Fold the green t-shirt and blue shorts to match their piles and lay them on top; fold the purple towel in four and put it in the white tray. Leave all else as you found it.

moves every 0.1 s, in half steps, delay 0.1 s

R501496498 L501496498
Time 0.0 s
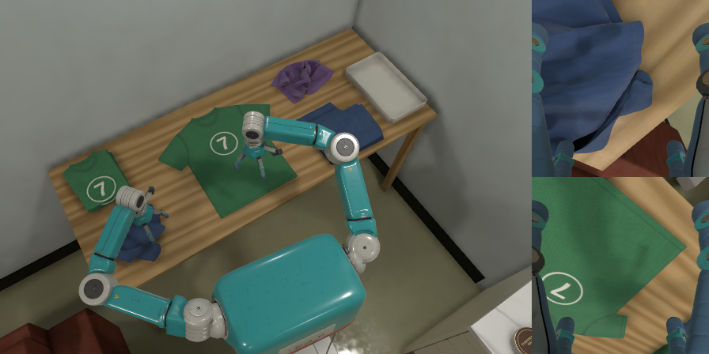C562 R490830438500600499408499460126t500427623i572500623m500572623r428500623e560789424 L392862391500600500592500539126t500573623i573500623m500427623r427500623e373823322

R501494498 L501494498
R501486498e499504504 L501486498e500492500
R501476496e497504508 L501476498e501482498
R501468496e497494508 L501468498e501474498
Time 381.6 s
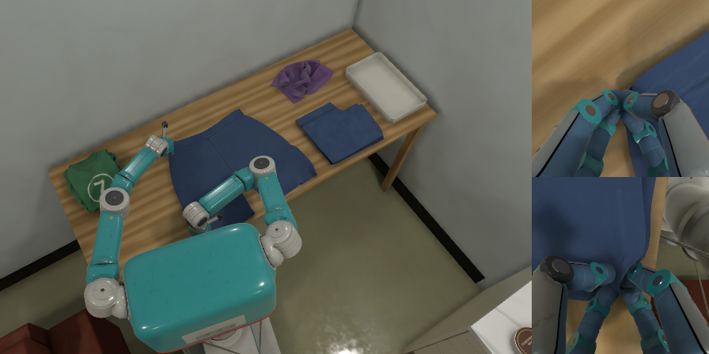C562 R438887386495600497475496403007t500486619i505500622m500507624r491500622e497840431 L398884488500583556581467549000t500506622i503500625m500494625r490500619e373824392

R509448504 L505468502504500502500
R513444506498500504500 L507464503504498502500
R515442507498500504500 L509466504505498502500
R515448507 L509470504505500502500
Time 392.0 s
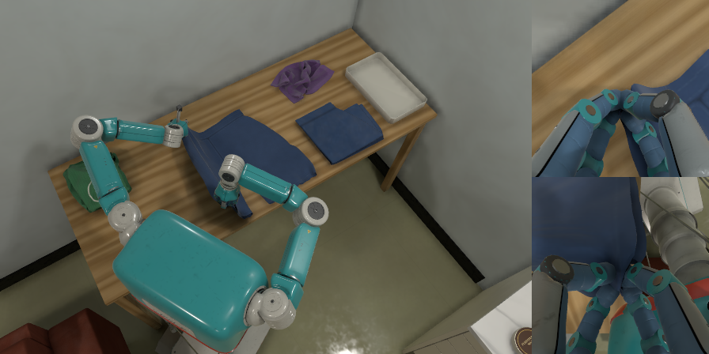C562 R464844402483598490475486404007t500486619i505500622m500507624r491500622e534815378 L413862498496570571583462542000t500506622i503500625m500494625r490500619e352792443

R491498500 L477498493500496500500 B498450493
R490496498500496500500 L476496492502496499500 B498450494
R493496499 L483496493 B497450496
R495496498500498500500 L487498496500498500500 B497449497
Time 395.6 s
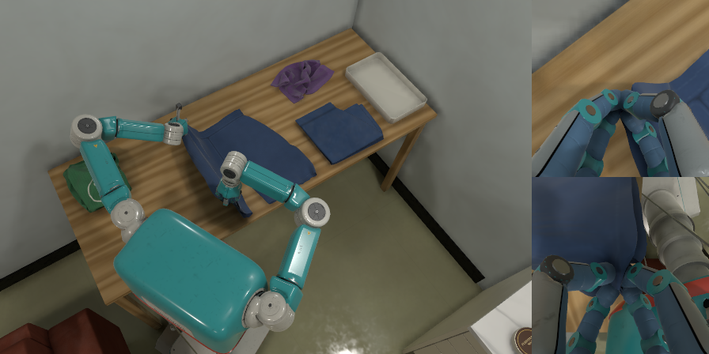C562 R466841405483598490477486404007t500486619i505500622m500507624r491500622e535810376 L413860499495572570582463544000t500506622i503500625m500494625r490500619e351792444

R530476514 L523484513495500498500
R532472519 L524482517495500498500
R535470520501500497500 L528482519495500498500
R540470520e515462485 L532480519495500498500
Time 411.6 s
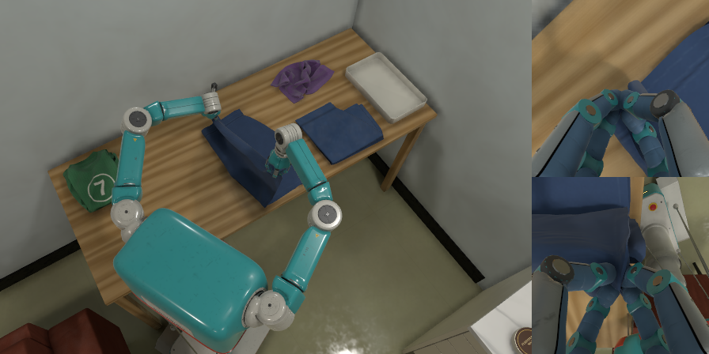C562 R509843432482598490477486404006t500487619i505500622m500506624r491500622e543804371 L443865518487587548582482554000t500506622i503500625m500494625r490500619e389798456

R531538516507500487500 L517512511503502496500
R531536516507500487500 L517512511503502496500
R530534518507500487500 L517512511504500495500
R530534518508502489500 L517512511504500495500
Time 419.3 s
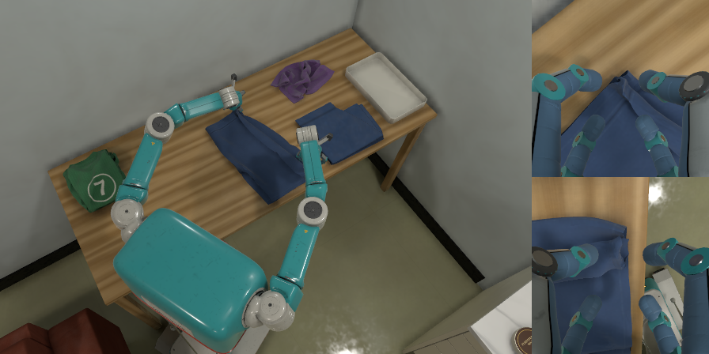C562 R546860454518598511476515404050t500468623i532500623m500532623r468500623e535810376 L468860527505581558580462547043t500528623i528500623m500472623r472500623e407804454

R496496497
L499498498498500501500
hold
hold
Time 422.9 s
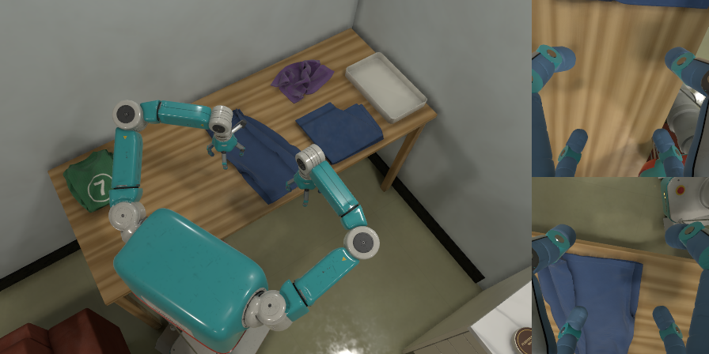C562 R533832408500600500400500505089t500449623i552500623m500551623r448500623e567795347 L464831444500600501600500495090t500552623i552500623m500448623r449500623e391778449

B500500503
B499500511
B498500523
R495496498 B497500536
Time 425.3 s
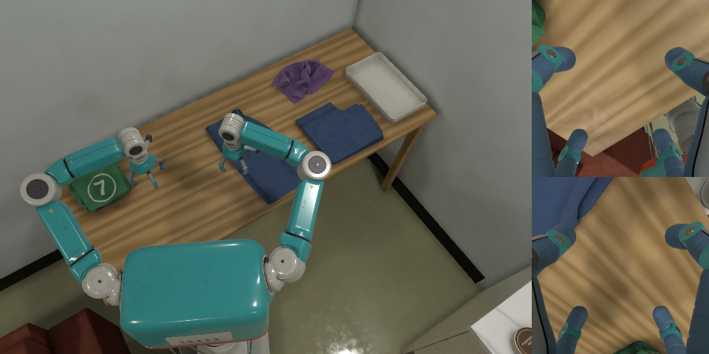C562 R473832435500600499418500443089t500449623i552500623m500551623r448500623e537795409 L396832421500600500583500556090t500552623i552500623m500448623r449500623e335778382

B450527525
L501500504 B459527524
B473526524
hold
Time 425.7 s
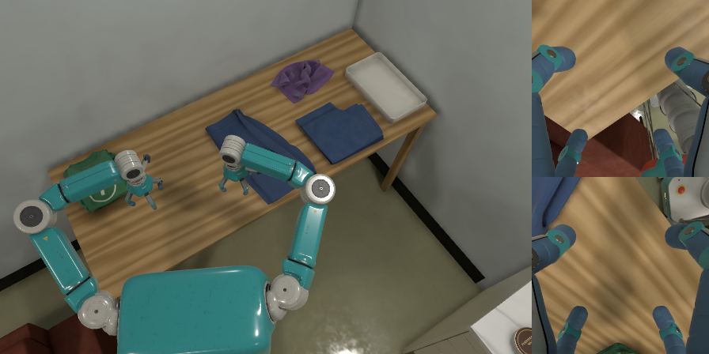C562 R474832416500600500418500443089t500449623i552500623m500551623r448500623e538795390 L398831402500600501583500556090t500552623i552500623m500448623r449500623e337779364

hold
hold
hold
hold
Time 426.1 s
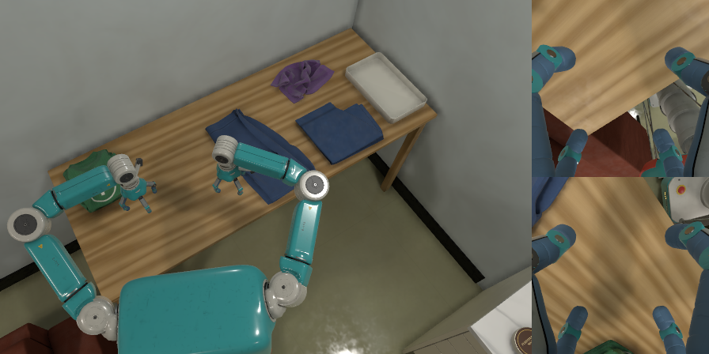C562 R469832417500600500420500440089t500449623i552500623m500551623r448500623e535795392 L393832400500600500580500560090t500552623i552500623m500448623r449500623e335779357

hold
hold
L502498500
hold
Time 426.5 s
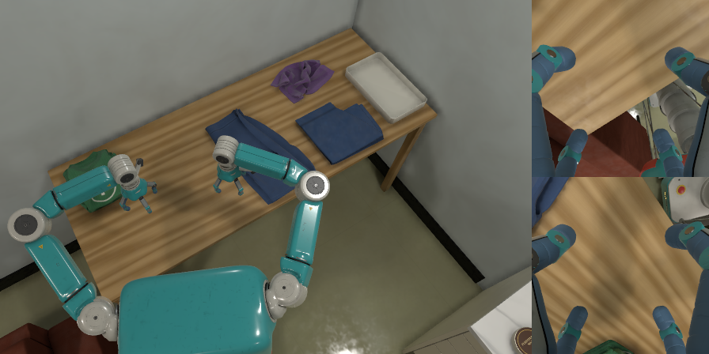C562 R470832417500600500420500440089t500449623i552500623m500551623r448500623e535795392 L393832400500600500580500560090t500552623i552500623m500448623r449500623e335779357

hold
B500500498
B500500493
B498500487
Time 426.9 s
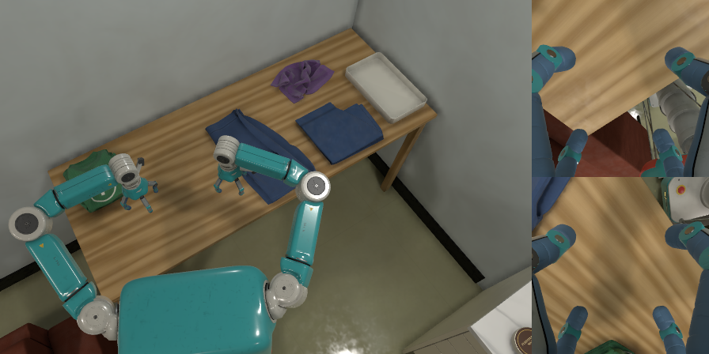C562 R471832417500600500419500441089t500449623i552500623m500551623r448500623e535795392 L395831401500600500581500559090t500552623i552500623m500448623r449500623e335779358

B497499477
B498499466
R504498499 B498498458
L502498502 B499496449
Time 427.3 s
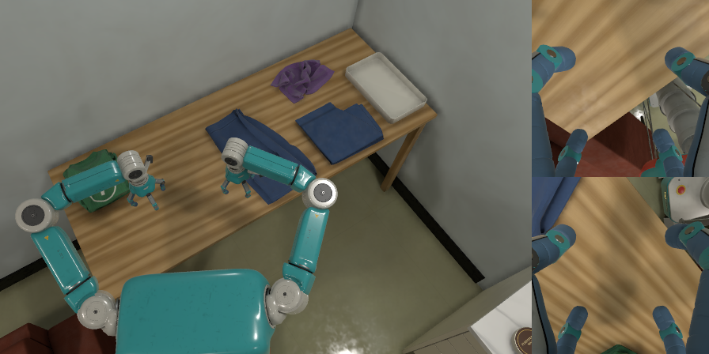C562 R478832414500600500416500446089t500449623i552500623m500551623r448500623e540795386 L401831404500600501585500553090t500552623i552500623m500448623r449500623e338779364

L502498500 B500495443
L502498500 B500493437
B500491433
B501488429
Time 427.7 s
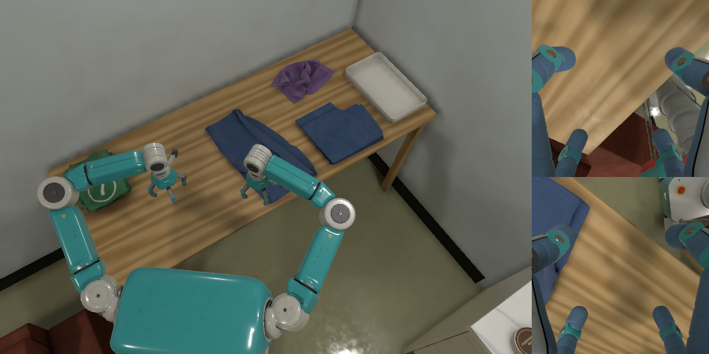C562 R497832407500600500407500462089t500449623i552500623m500551623r448500623e552795370 L419831411500600500593500537090t500552623i552500623m500448623r449500623e349779381

R502498500 L502498500 B501486427
B501484425
B501481424
L502498500 B501478426
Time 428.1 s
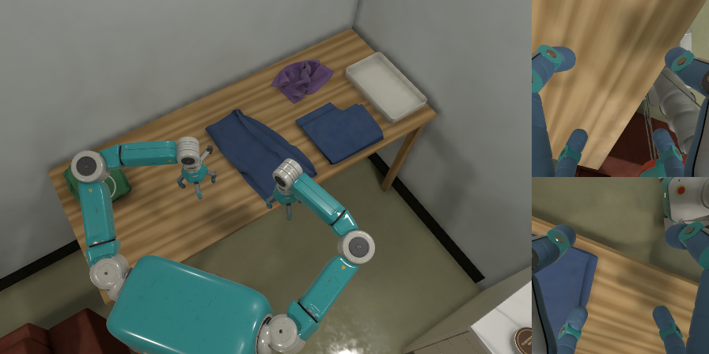C562 R519832394500600500401500485089t500449623i552500623m500551623r448500623e563795344 L444831415500600500599500514090t500552623i552500623m500448623r449500623e369779403

R500498500 B501475427
B501472428
R502498499 B500469433
B500466437
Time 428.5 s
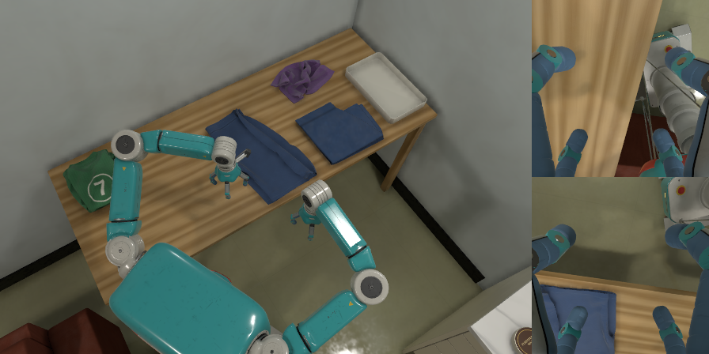C562 R538832375500600500400500510089t500449623i552500623m500551623r448500623e569795317 L471831415500600500599500490090t500552623i552500623m500448623r449500623e395779421

B500463441
B500460450
B499457461
B498455469
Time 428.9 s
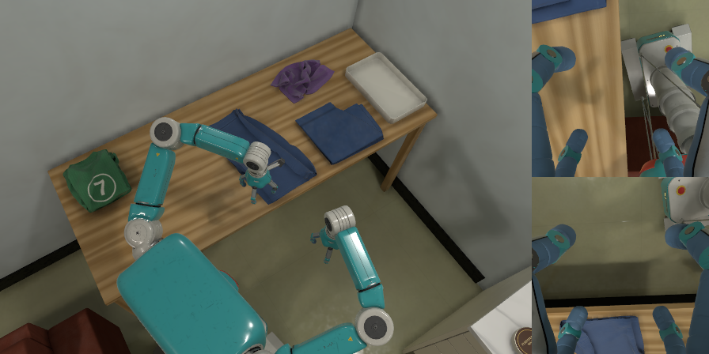C562 R552832356500600500405500531089t500449623i552500623m500551623r448500623e569795291 L495832409500600500595500469090t500552623i552500623m500448623r449500623e423779432

B498453473
B497451475
R501498499 L500498497 B497449485
B496448492
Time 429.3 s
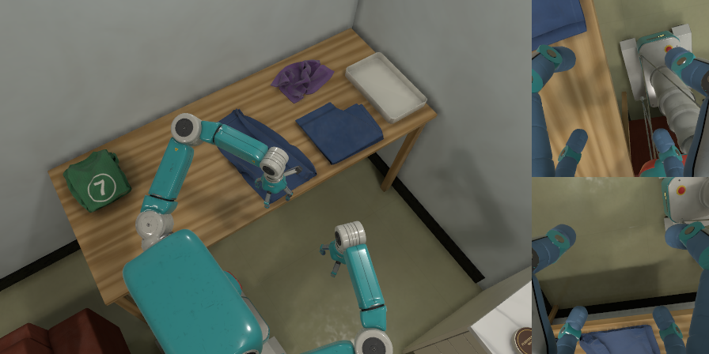C562 R557832347500600500409500541089t500449623i552500623m500551623r448500623e567795278 L506832405500600500591500459090t500552623i552500623m500448623r449500623e439779436

B496448496
R497496497 B497447500
B501447500
L500498500 B508447505
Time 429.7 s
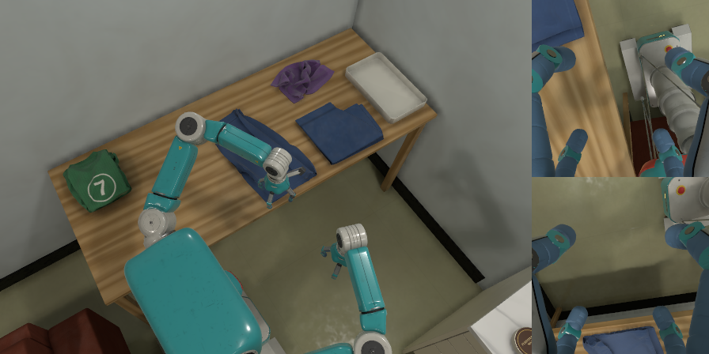C562 R558832344500600500410500544089t500449623i552500623m500551623r448500623e566795276 L509831404500600500590500456090t500552623i552500623m500448623r449500623e443779437

B516446516
B523447520
B529447522
R498496499 L498496499 B536448523
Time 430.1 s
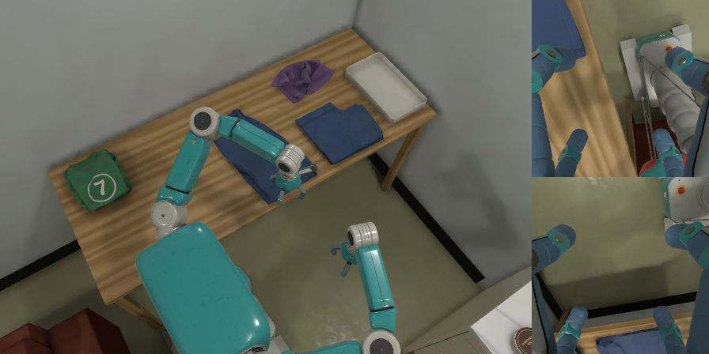C562 R567832347500600500411500546089t500449623i552500623m500551623r448500623e572795277 L519831408500600500589500454090t500552623i552500623m500448623r449500623e453779441

B542449523
B548449523
B554450523
R500498500 B558452523
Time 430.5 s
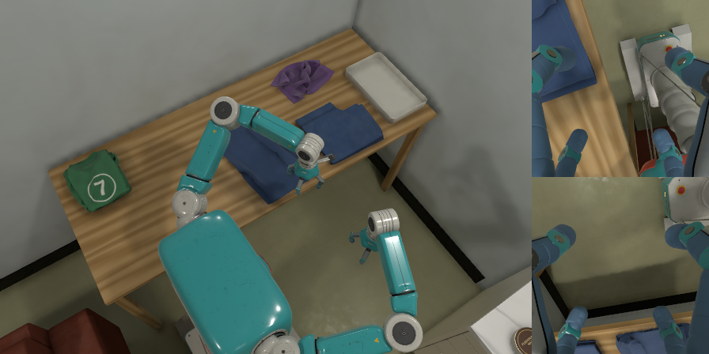C562 R584832358500600500411500546089t500449623i552500623m500551623r448500623e587795287 L535831419500600500589500454090t500552623i552500623m500448623r449500623e469779451

B562453524
B566454524
B568455524
B570457524
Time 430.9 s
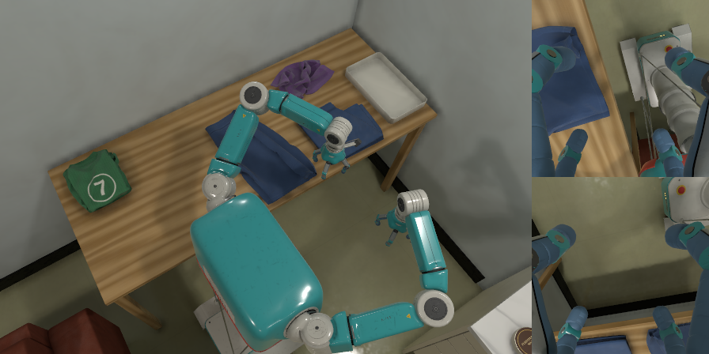C562 R607832373500600500411500546089t500449623i552500623m500551623r448500623e610795302 L559831434500600500589500454090t500552623i552500623m500448623r449500623e491779466

B572458524
B572459525
B571461525
L496498499 B570462525
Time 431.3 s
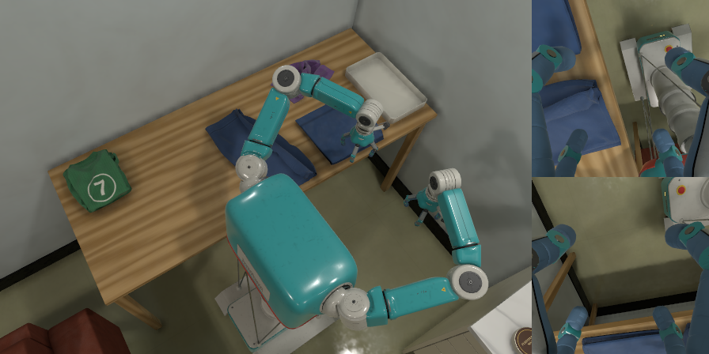C562 R634832390500600500411500546089t500449623i552500623m500551623r448500623e636795318 L586831451500600500589500454090t500552623i552500623m500448623r449500623e518779483

B569463525
B567465525
B564466526
R496496499 B561467526
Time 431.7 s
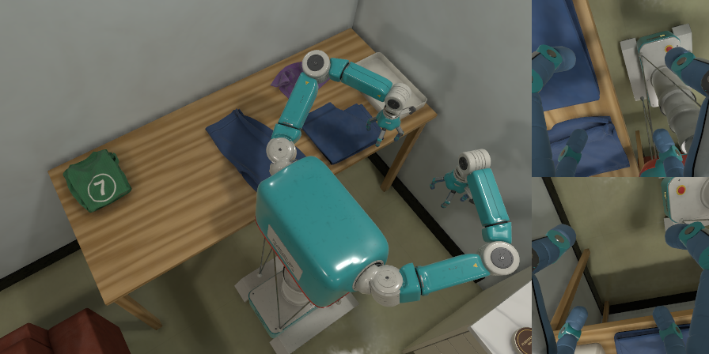C562 R659832406500600500411500546089t500449623i552500623m500551623r448500623e662795335 L611832467500600500589500454090t500552623i552500623m500448623r449500623e543779500

B557468526
L498496499 B552469526
B547470526
B541471526
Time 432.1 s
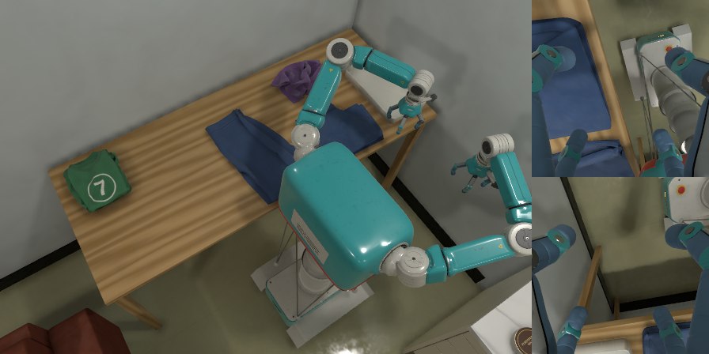C562 R679832420500600500411500546089t500449623i552500623m500551623r448500623e683795349 L631832481500600500589500454090t500552623i552500623m500448623r449500623e564779513

B535471526
B529472526
B522472526
B515472526
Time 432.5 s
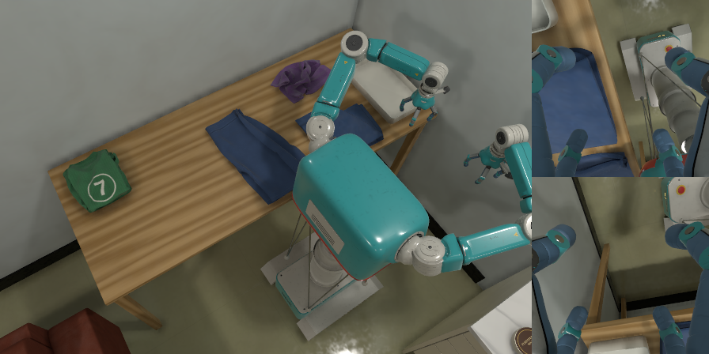C562 R692832428500600500411500546089t500449623i552500623m500551623r448500623e696795357 L643831489500600500589500454090t500552623i552500623m500448623r449500623e578779522

B508472527
B502472528
B499474524
B498475516
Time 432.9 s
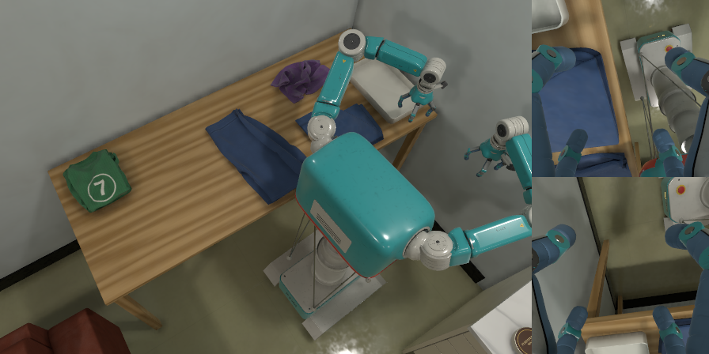C562 R692832435500600500409500540089t500449623i552500623m500551623r448500623e702795365 L641831493500600500591500459090t500552623i552500623m500448623r449500623e575779524

B499476524
B499477535
L496498502 B498478545
B498480552
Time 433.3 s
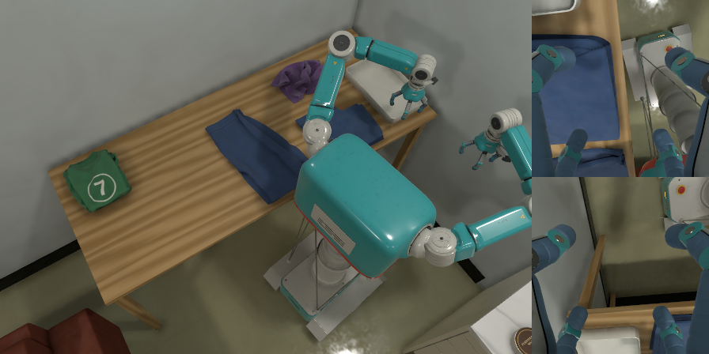C562 R689832444500600500405500532089t500449623i552500623m500551623r448500623e704795374 L632831497500600500595500467090t500552623i552500623m500448623r449500623e566779522

R499498501 B498482554
L501498502 B498484565
B498486572
B497489573
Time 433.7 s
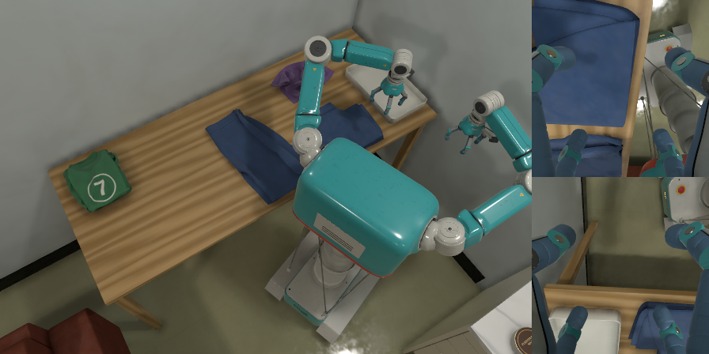C562 R679832462500600500401500515089t500449623i552500623m500551623r448500623e707795395 L614831504500600500599500485090t500552623i552500623m500448623r449500623e545779516

B497492576
B498495577
R498498501 L498498501 B499497578
B499500579
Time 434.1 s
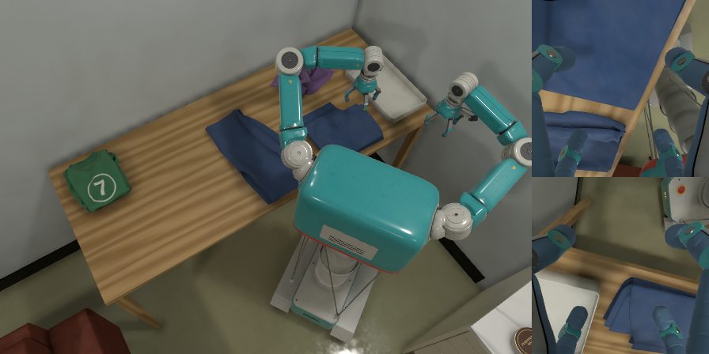C562 R663832480500600500400500492089t500449623i552500623m500551623r448500623e705795421 L589831506500600500600500508090t500552623i552500623m500448623r449500623e520779504

B500503577
B501506573
B501509568
B501511563
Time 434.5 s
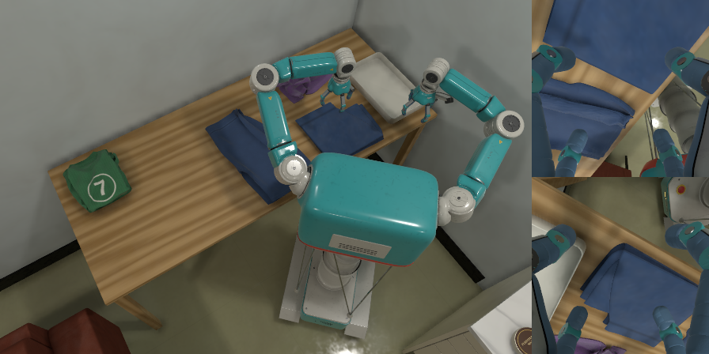C562 R643832495500600500405500470089t500449623i552500623m500551623r448500623e697795448 L566831505500600500595500530090t500552623i552500623m500448623r449500623e498779486

B501514555
B501516545
B500518536
B500520527
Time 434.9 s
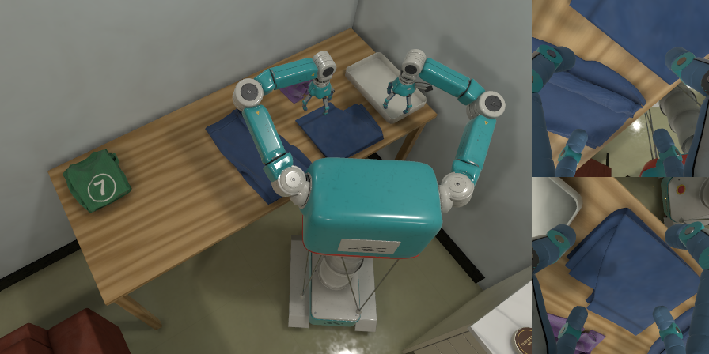C562 R627832505500600500411500454089t500449623i552500623m500551623r448500623e688795468 L549831501500600500589500545090t500552623i552500623m500448623r449500623e485779470

B500521522
B499523511
L502498500
R502496496
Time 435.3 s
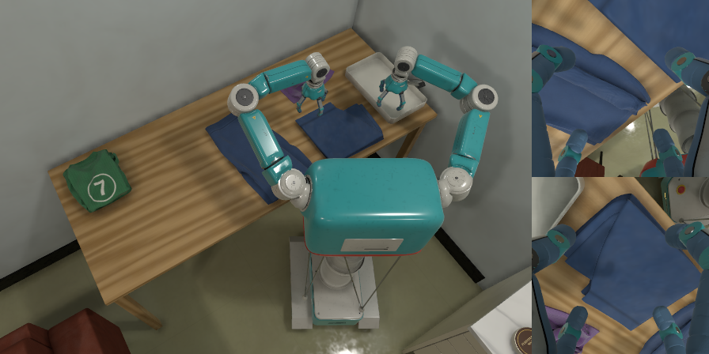C562 R622832507500600500413500450089t500449623i552500623m500551623r448500623e684795474 L544832500500600500587500549090t500552623i552500623m500448623r449500623e481779464

hold
hold
hold
hold
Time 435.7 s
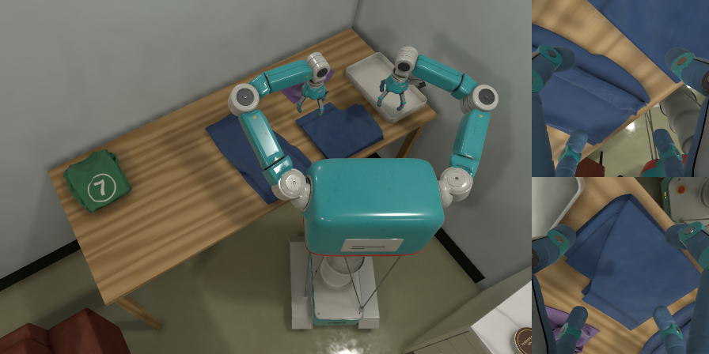C562 R622832507500600500413500450089t500449623i552500623m500551623r448500623e684795474 L545832500500600500587500549090t500552623i552500623m500448623r449500623e481779464

hold
B500500500
B500500504
B500500512
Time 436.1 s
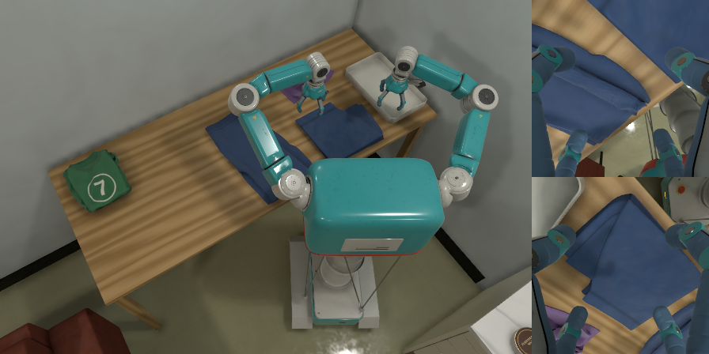C562 R622832508500600500413500450089t500449623i552500623m500551623r448500623e684795475 L545831501500600500587500549090t500552623i552500623m500448623r449500623e481779465

B500500522
B501501529
R498498500 B502502538
L498498500 B503504546
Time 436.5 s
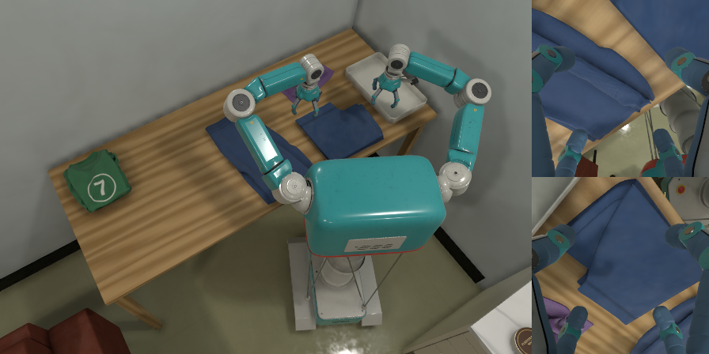C562 R614832511500600500417500444089t500449623i552500623m500551623r448500623e679795481 L538831498500600501583500556090t500552623i552500623m500448623r449500623e478779459

B504505553
L498498500 B505507557
B505510561
R498498499 B505512563
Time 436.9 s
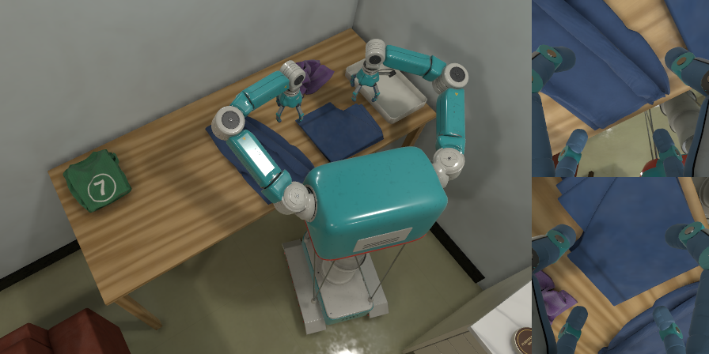C562 R593832517500600500429500430089t500449623i552500623m500551623r448500623e664795499 L520831490500600500571500570090t500552623i552500623m500448623r449500623e469779442

B504515564
B504518566
L499498497 B505521566
B505524563
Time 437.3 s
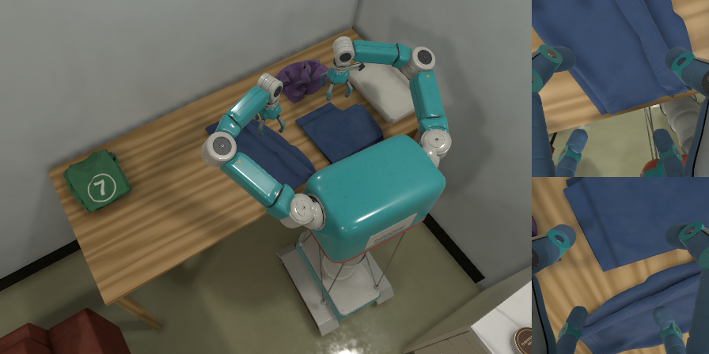C562 R565832519500600500448500415089t500449623i552500623m500551623r448500623e638795519 L501831476500600500552500585090t500552623i552500623m500448623r449500623e463779417

R499498502 B504527559
B504530556
B505534551
B506536546
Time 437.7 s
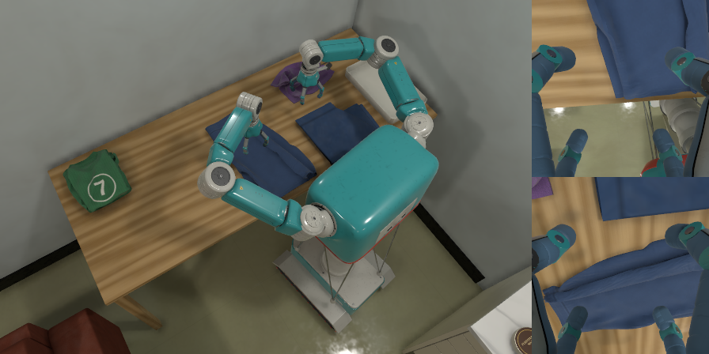C562 R537832515500600500470500405089t500449623i552500623m500551623r448500623e608795532 L485831457500600500530500595090t500552623i552500623m500448623r449500623e462779391

B507539543
R502498499 L500498500 B508541537
B509543532
B509545522
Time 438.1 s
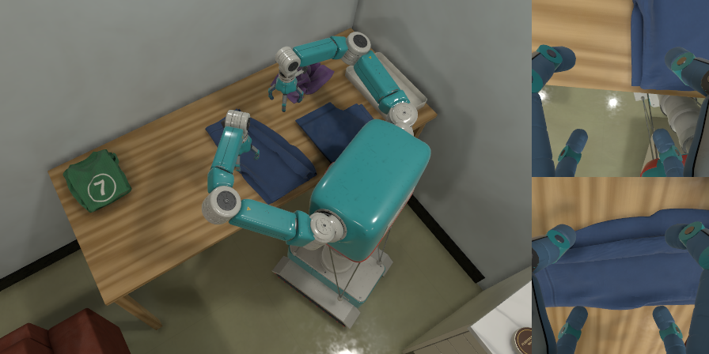C562 R517832508500600500488500401089t500449623i552500623m500551623r448500623e583795537 L477831441500600500513500599090t500552623i552500623m500448623r449500623e467779371

L501498502 B509547514
B508548504
B506549495
L504496500
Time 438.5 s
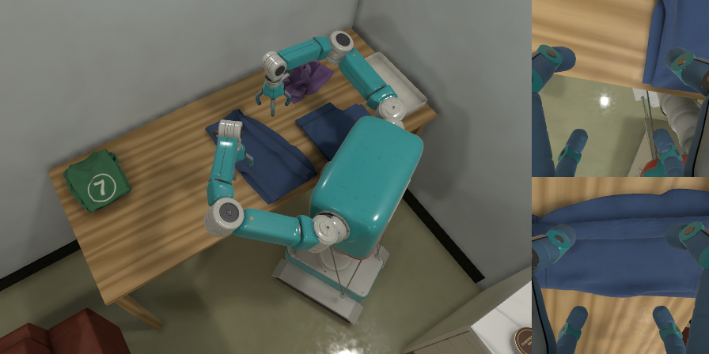C562 R507832504500600500496500400089t500449623i552500623m500551623r448500623e568795539 L472832434500600500504500600090t500552623i552500623m500448623r449500623e470779361

R506496499
hold
hold
hold
